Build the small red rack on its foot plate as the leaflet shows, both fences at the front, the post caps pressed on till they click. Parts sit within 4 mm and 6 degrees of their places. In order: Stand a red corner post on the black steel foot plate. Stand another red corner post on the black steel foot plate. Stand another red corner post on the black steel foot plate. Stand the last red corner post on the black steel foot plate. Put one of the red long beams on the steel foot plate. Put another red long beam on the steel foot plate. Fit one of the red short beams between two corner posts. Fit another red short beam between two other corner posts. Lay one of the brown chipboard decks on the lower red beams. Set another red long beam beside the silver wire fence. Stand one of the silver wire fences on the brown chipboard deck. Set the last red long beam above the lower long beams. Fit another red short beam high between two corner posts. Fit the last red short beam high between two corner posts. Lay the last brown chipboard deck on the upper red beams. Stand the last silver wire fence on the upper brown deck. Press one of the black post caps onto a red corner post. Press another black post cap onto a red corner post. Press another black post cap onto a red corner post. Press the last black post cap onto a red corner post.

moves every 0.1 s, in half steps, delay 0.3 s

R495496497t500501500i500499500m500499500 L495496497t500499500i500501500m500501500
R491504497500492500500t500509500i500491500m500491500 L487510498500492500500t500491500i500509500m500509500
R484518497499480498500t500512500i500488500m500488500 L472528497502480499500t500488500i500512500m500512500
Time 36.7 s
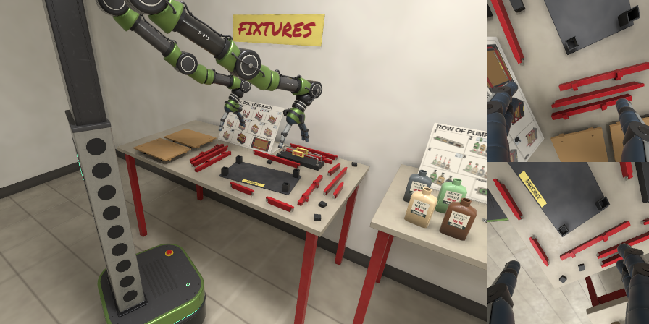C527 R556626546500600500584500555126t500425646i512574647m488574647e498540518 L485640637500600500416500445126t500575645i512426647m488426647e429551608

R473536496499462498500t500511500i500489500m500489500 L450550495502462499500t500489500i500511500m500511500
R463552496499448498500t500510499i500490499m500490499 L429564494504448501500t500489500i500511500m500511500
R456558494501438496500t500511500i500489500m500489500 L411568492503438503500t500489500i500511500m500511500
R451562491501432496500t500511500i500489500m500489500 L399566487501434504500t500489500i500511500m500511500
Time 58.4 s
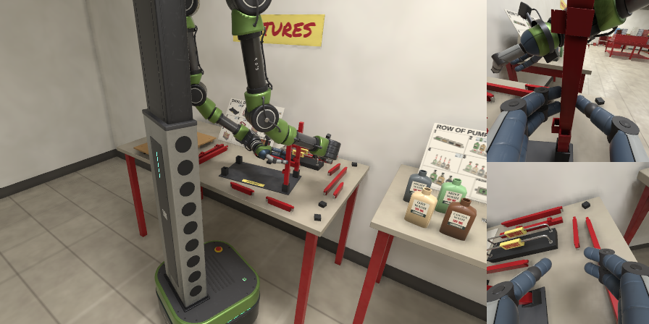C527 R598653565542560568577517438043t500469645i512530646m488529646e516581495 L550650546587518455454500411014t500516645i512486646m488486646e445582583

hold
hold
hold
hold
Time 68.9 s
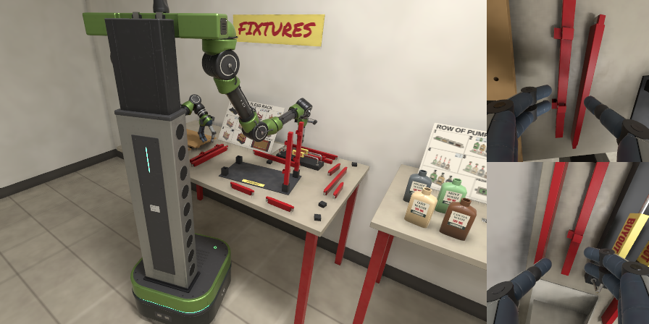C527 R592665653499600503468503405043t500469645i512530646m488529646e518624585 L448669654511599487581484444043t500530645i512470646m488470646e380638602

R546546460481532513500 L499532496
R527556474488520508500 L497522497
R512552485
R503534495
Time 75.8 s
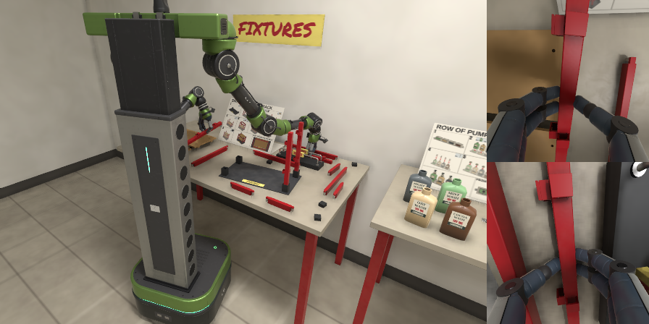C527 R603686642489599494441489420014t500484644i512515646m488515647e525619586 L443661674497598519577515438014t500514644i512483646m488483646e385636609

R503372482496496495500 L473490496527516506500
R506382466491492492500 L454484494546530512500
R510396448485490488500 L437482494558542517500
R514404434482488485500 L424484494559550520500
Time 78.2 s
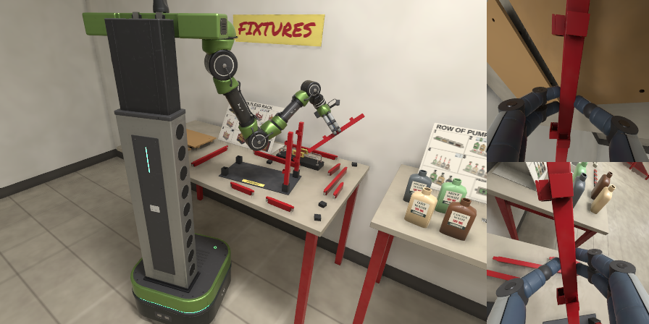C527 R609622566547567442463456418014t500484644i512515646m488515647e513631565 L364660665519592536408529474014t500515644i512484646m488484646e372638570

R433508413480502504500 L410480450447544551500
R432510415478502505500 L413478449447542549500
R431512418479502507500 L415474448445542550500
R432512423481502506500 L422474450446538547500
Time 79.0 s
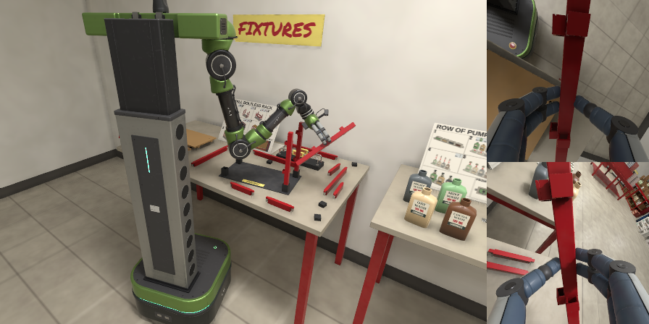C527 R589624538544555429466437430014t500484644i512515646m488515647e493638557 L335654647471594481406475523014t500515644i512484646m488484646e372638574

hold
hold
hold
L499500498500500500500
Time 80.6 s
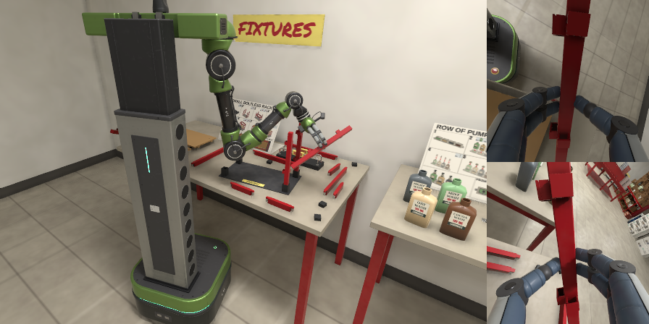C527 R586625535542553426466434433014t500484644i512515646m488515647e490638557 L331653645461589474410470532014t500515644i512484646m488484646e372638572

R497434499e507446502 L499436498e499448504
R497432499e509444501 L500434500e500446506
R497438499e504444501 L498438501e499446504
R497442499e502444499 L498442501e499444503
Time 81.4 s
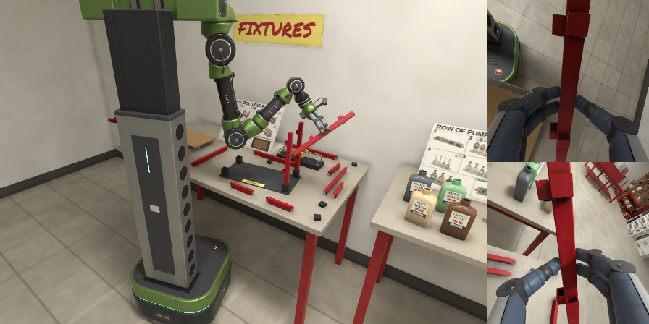C527 R586607535542553426466434433014t500484644i512515646m488515647e491622557 L331635645461589474410470532014t500515644i512484646m488484646e372622573

R497442499e500444500 L497442499e501444502
R499442498e500444500 L497442499e501444502
R499444498e500444500 L497444499e500444500
R499442498t500524488i500478490m500477489e500444500 L497444499e500444500
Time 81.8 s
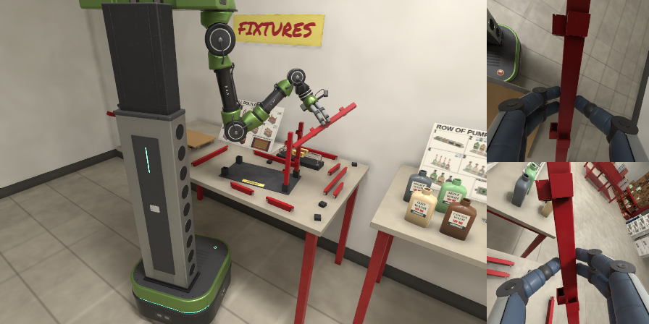C527 R586598535542553426466434433014t500484644i512515646m488515647e491613557 L331626645461589474410470532014t500515644i512484646m488484646e372613573

R497442499e500444500 L499444498e500444500
R497444499e500444500 L499444498e500444500
R497444499e500444500 L499444498t500479490m500523488e500444500
R497448499e496444499 L497448499e499444498
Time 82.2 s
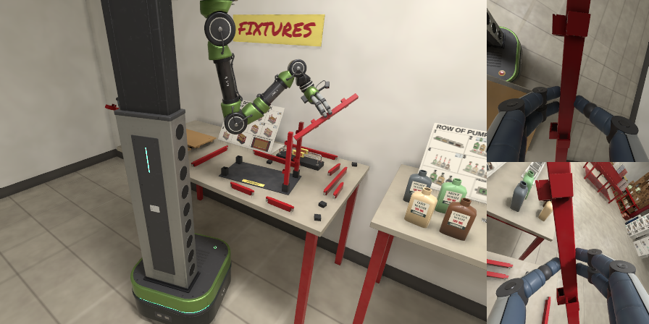C527 R586589535542553426466434433014t500484644i512515646m488515646e491604557 L331617645461589474410470532014t500515644i512484646m488484646e372604573

R497456499e491446499 L497458499e501444496
R497470497e491462499 L497472499e501460496
hold
hold
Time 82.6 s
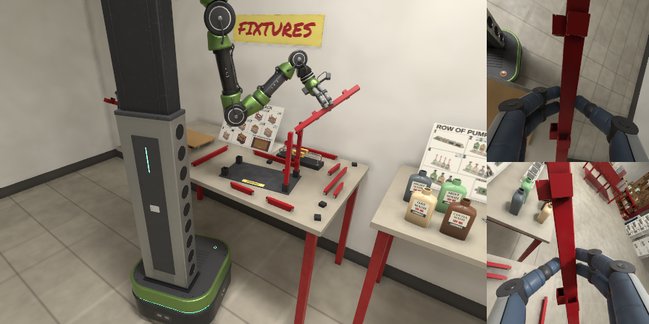C527 R586581535542553426466434433014t500484644i512515646m488515646e491595557 L331609645461589474410470532014t500515644i512484646m488484645e372595573

hold
hold
B501502502
B505510510
B512522522
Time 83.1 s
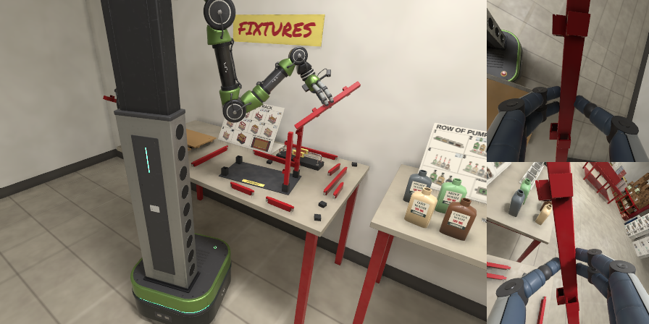C527 R586579534542553426466434433014t500484644i512515646m488515646e490592556 L331607645461589474410470532014t500515644i512484646m488484645e372592572

B518534533
B522544542
B525552548
B527555552
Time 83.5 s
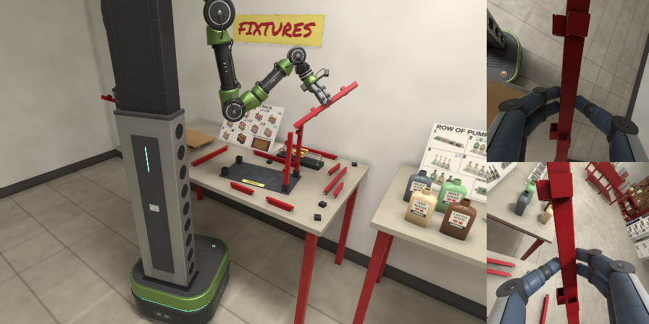C527 R583580545545553429469434431014t500484644i512515646m488515646e482592568 L324606645462589473409469528014t500515644i512484646m488484645e364592577

R499498498 B527555554
B525553552
B522548546
B519539538
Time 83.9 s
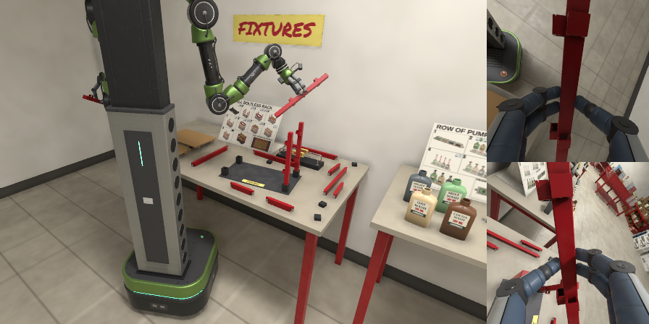C527 R561579589556552436479434428014t500484644i512515646m488515646e460592595 L290608649467589467406470514014t500515644i512484646m488484645e342592585

B515528528
B509517517
hold
hold
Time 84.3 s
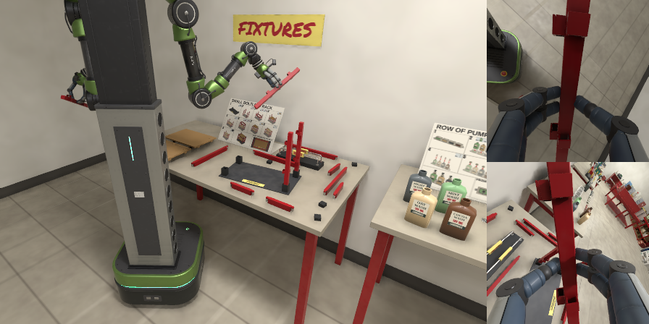C527 R539578621564552444488434426014t500484644i512515646m488515646e441592613 L263608645472589463405470502014t500515644i512484646m488484645e324592589

hold
hold
hold
hold
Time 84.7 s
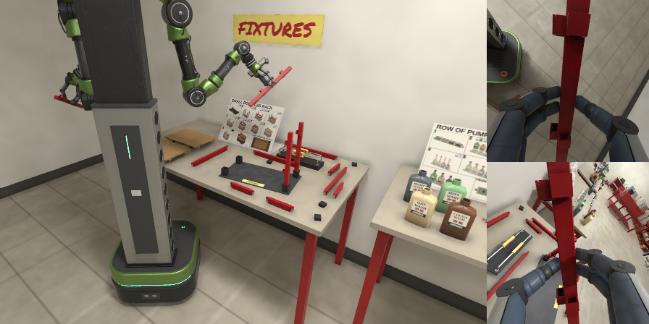C527 R537579626565553445490434425014t500484644i512515646m488515646e439592614 L260607644472589463405470500014t500515644i512484646m488484645e323592589

hold
hold
hold
hold
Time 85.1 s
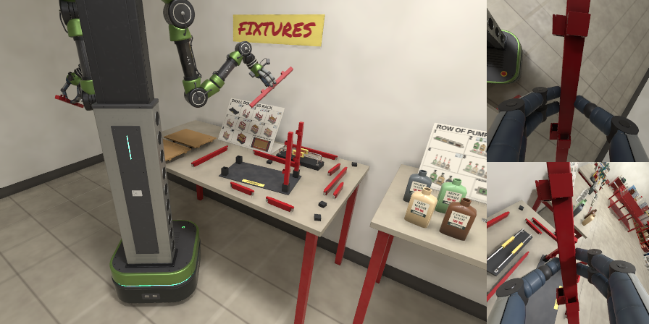C527 R537579626565553445490434426014t500484644i512515646m488515646e439592614 L260607644472589463405470500014t500515644i512484646m488484645e323592589

hold
hold
hold
R491508490493488504500
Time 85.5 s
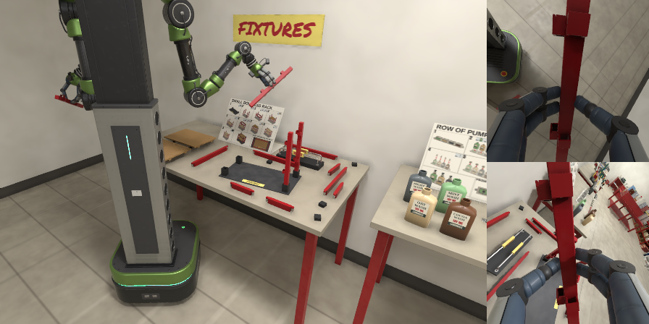C527 R537579626565553445490434425014t500484644i512515646m488515646e439592614 L260607644472589463405470500014t500515644i512484646m488484645e323592589

R485522482484476509500
R477538470476462516500
R470548461469452521500
R466554454463444523500
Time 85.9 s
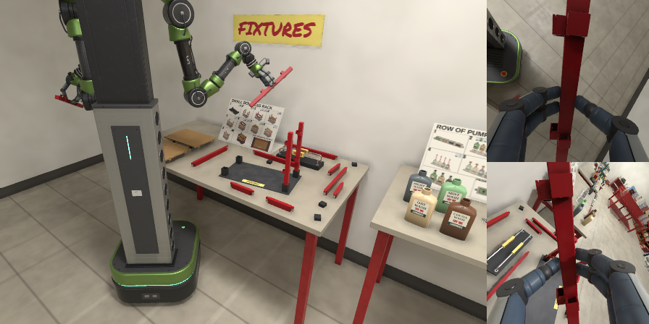C527 R537580625566552446493433426014t500484644i512515646m488515646e438593613 L260607644472589463405470500014t500515644i512484646m488484645e323592589

R463558453462440525500
R463558453462440525500
R462558454463440527500
R462560454465440526500
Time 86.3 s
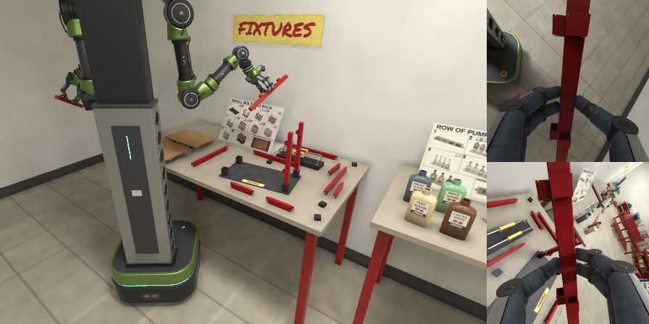C527 R533588620573551455519421441014t500484644i512515646m488515646e427593608 L260607644472589463405470500014t500515644i512484646m488484645e323592589

R462560454465440526500
R462558454465440526500
R462556454465440526500
R462556454465438528500
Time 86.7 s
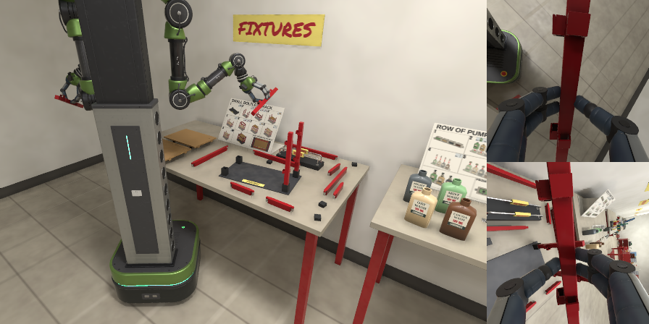C527 R527597613579555471546417469014t500484644i512515646m488515646e416593606 L260607644472589463405470500014t500515644i512484646m488484645e323592589

R462554454466438530500
R462552456466440530500
R462550456466440532500
R463548458467440534500
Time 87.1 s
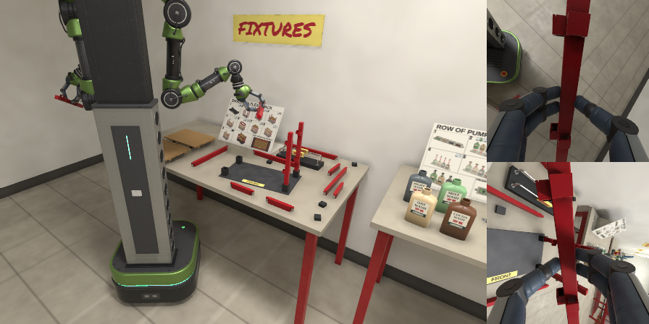C527 R521607606577562486563422504014t500484644i512515646m488515646e410592607 L260607644472589463405470500014t500515644i512484646m488484645e323592589

R463544458467440534500
R463540459470442535500
R464536461470442537500
R467532463471442539500
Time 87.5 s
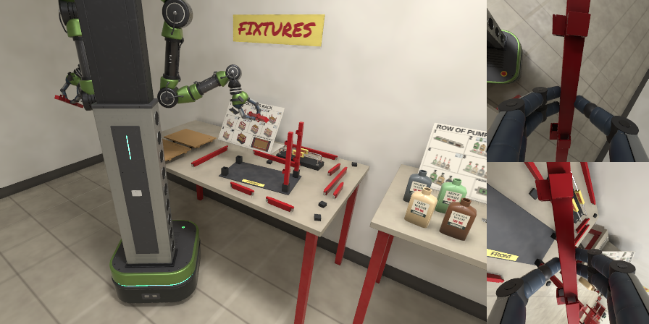C527 R515615599568574499568438540014t500484644i512515646m488515646e408591609 L260607644472589463405470500014t500515644i512484646m488484645e323592589

R467528465470444542500
R467526465470444544500
R468522466471446545500
R468520468473448547500
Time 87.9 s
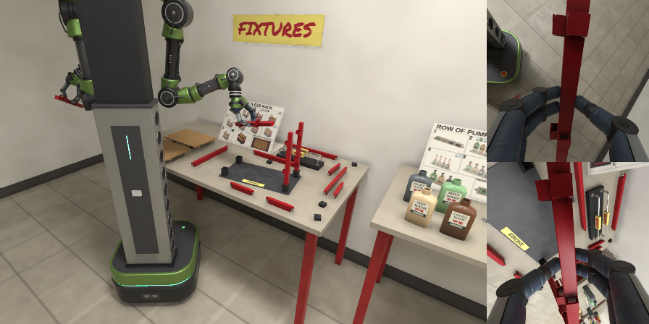C527 R509622593551586505560461570014t500484644i512515646m488515646e410592610 L260607644472589463405470500014t500515644i512484646m488484645e323592589

R470516472474448549500
R470512474475450551500
R472510478473450553500
R472506480473452553500
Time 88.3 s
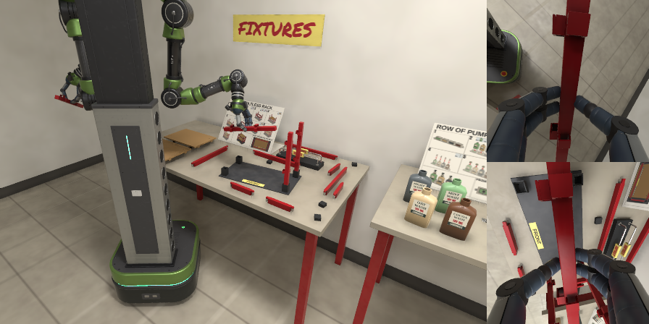C527 R503626588526597502542486590014t500484644i512515646m488515646e414593609 L260607644472589463405470500014t500515644i512484646m488484645e323592589

R472504484474454555500
R472502486474456555500
R473500490475458557500 Lt500479491i500523489
R474498492475458557500
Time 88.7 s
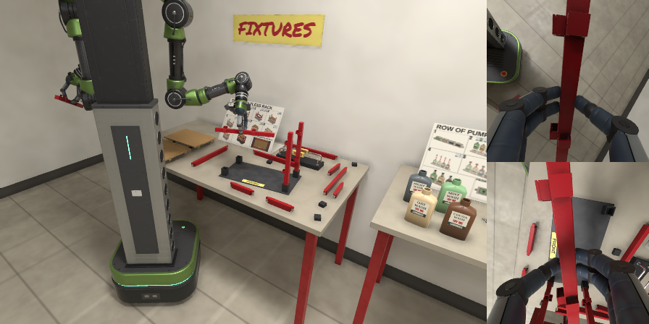C527 R498628584498600491516509598014t500484644i512515646m488515646e419593608 L260607644472589463405470500014t500515644i512484646m488484645e323592589

R473496494475460559500
R472496499475460559500
R473496501475462559500t500523489i500477489
R473496502475464559500
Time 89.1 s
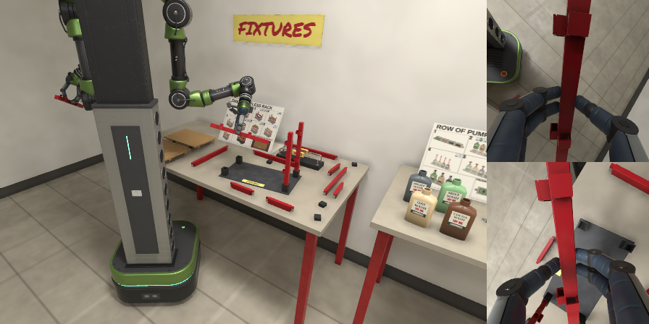C527 R493628582471592474487523596014t500484644i512515646m488515646e422593608 L260607644472589463405470500014t500516645i512485645m488485645e323592589

R474496504474464561500
R473496507474466561500
R473498509472466562500
R473500509472466562500
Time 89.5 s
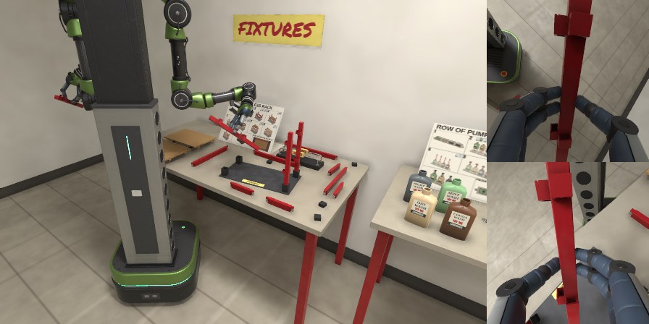C527 R488627582451573453458527587014t500484644i512515646m488515646e424593608 L260607644472589463405470500014t500516645i512485645m488485645e323592589

R473502509472468562500
R473506509474468561500
R474512511473470559500
R476530510476472554500 Lt500477490i500521490m500522490
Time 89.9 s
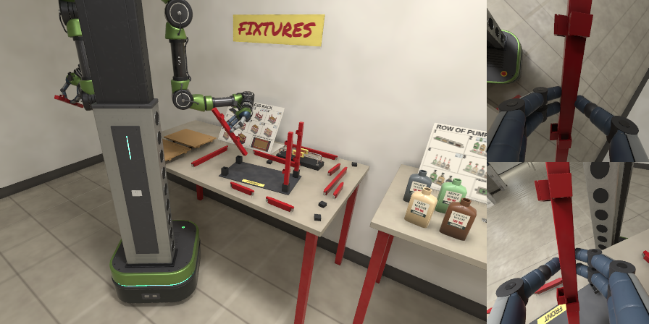C527 R483626583441545433434521572014t500484644i512515646m488515646e423593607 L260607644472589463405470500014t500516645i512485645m488485645e323592589

R479546507480476547500
R486558503485484532500
R494556500
R497540499
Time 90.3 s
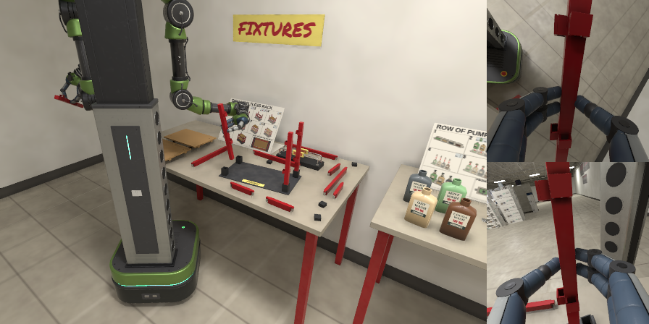C527 R480629584444515419418506558014t500484644i512515646m488515646e423593606 L260607644472589463405470500014t500516645i512485645m488485645e323592589

R499522498
hold
hold
hold
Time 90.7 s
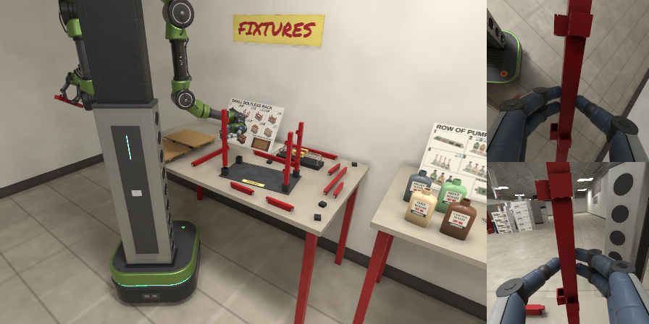C527 R478636585447504415415500553014t500484644i512515646m488515646e425593607 L260607644472589463405470500014t500516645i512485645m488485645e323592589

hold
hold
R500500500
R500502500
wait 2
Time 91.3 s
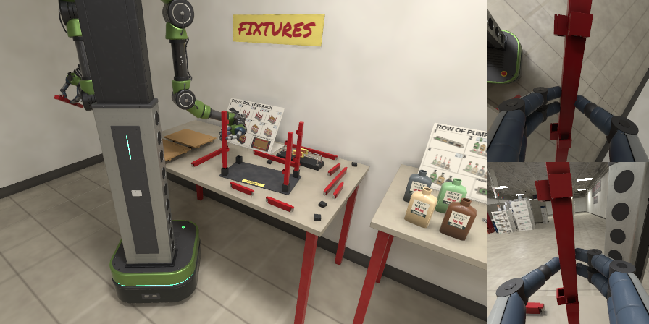C527 R478637585447505415415500553014t500484644i512515646m488515646e425593607 L260607644472589463405470500014t500516645i512485645m488485645e323592589

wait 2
R501500502
R499502504502502499500
R497506503
R498510501
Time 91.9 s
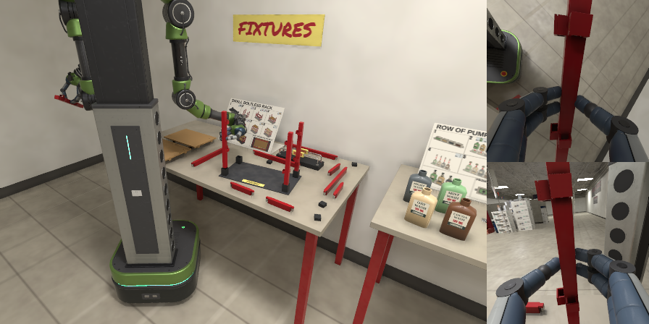C527 R478638585447505415415500553014t500484644i512515646m488515646e426593608 L260607644472589463405470500014t500516645i512485645m488485645e323592589

R498514501
R500514500
R499514498
R499514498
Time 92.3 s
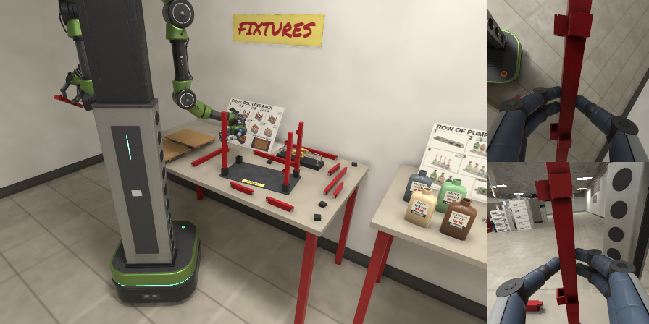C527 R478639585446506416416500554014t500484644i512515646m488515646e427593608 L260607644472589463405470500014t500516645i512485645m488485645e323592589

R499516498
R499516498
R499514498
R499514498
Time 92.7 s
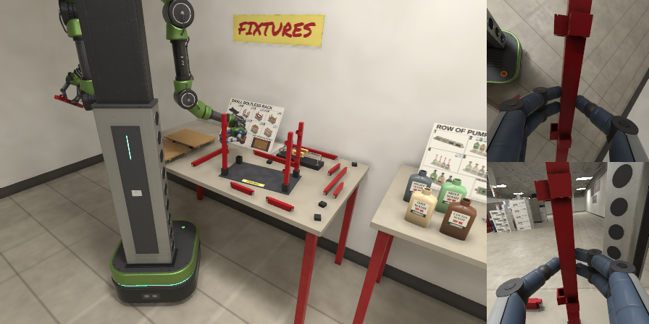C527 R478642585446505416416500554014t500484644i512515646m488515646e428593609 L260607644472589463405470500014t500516645i512485645m488485645e323592589

R500514500
R500514500
R499514498
R499514498
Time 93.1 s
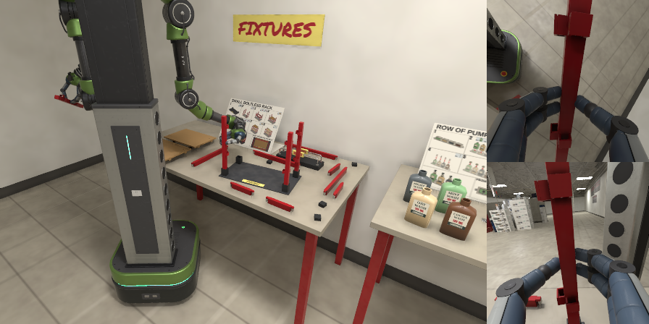C527 R478644585446506416416500554014t500484644i512515646m488515646e429593609 L260607644472589463405470500014t500516645i512485645m488485645e323592589

R499514498
R499514498
R499514498
R500514500
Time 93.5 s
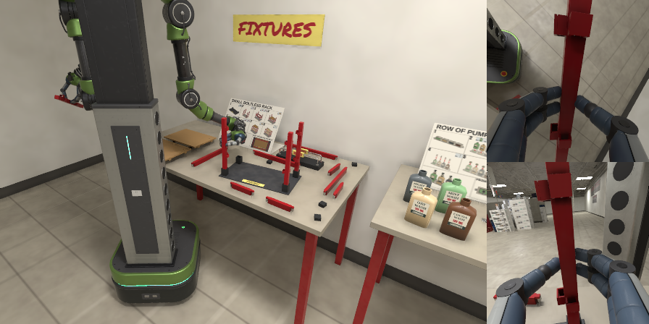C527 R478647585446505416416500554014t500484644i512515646m488515646e431593610 L260607644472589463405470500014t500516645i512485645m488485645e323592589

R500514500
R499514498
R499510498
R499498498
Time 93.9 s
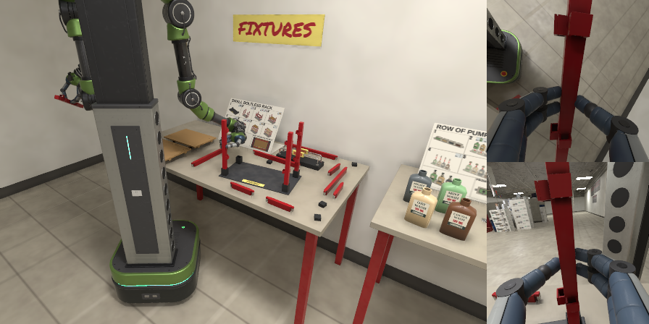C527 R478649586446505416416500554014t500484644i512515646m488515646e433593611 L260607644472589463405470500014t500516645i512485645m488485645e323592589

Lt500476489m500521490
hold
hold
hold
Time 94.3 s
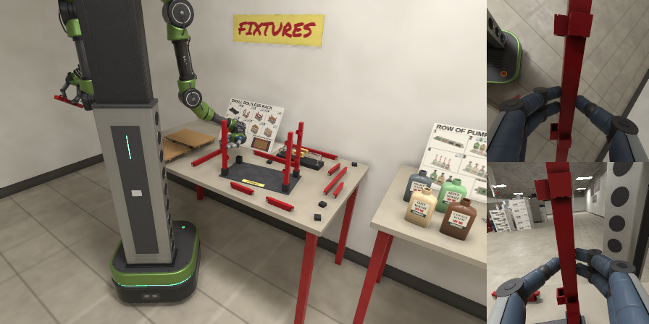C527 R478649586446506416416500554014t500484644i512515646m488515646e433593611 L260607644472589463405470500014t500516645i512485645m488485645e323592589

R499500498
Rt500521491i500479490m500479490
Rt500510496i500490496m500490496
Rt500499500i500501500m500501500
Rt500499500i500502500m500502500
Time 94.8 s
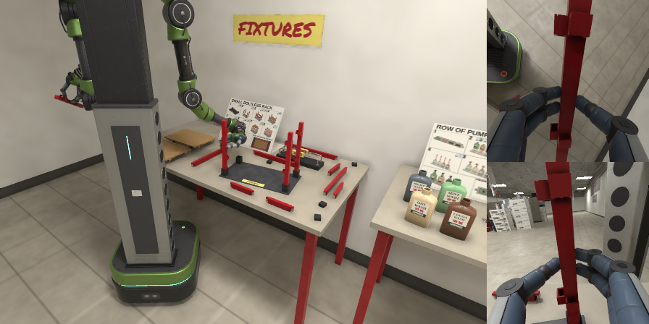C527 R478649586446506416416500554014t500484644i512515646m488515646e433593611 L260607644472589463405470500014t500516645i512485645m488485645e323592589

Rt500498500i500503500m500503500
Rt500497500i500503500m500503500
R499498498t500490500i500510500m500511500
R504498507i500510500
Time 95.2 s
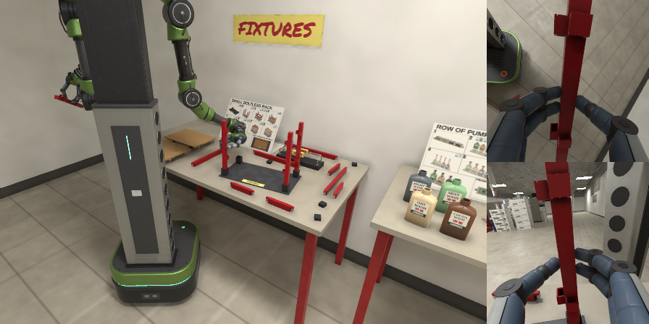C527 R478649586446506416416500554018t500482645i512517646m488517647e433593611 L260607644472589463405470500014t500516645i512485645m488485645e323592589

R513498521
R526498540m500503500
R537496555
R551486578509498495500 L501502496492504501500
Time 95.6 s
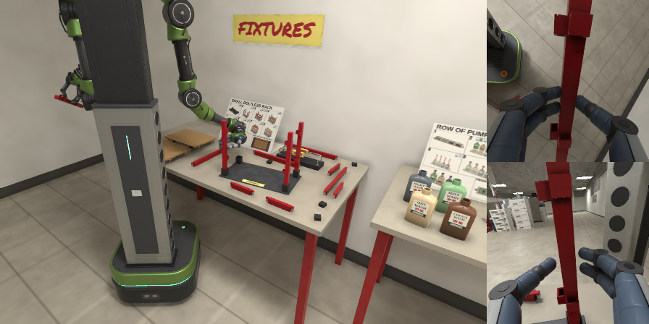C527 R478649586446506416416500554036t500473645i512526646m488526647e434593612 L260607644472589463405470500014t500516645i512485645m488485645e323592589

R567472600519494487500 L501506491480510502500
R574456617531488479500t500499501 L501510485472514503500
R577444624537486473500 L501512483467516502500
R573434625541484472500 L501514483465516503500
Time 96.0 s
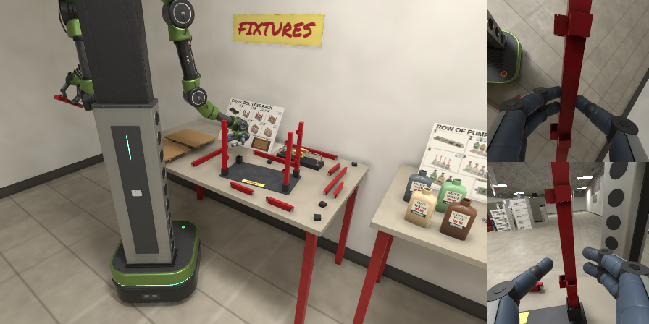C527 R485648596447508416415500553039t500472645i512528646m488528647e441592617 L260607644471588461405470502014t500516645i512485645m488485645e322592589

R571428624541484472500 L501514483465516503500
R566422623539482472500 L503514482465516503500
R561416621538482475500 L503512482467516502500
R556408618536482475500 L503512482467516502500
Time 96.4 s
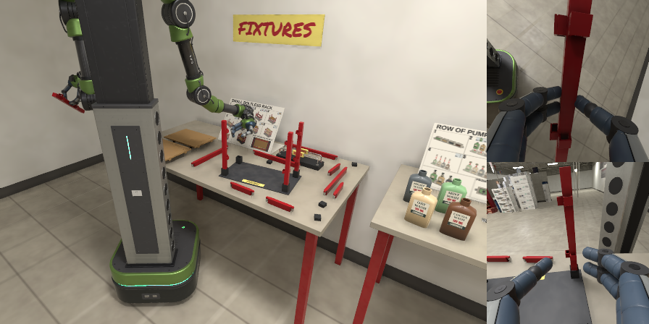C527 R498640616457532416411502546040t500470646i512528646m488528647e444591622 L260609641466579449406470516014t500516645i512485645m488485645e322592588

R549402616533482479500 L503512482467516502500
R543394612530480482500 L502514480467516502500
R536388608526478483500 L500512481466516501500
R530396596523480486500 L501512483471514501500
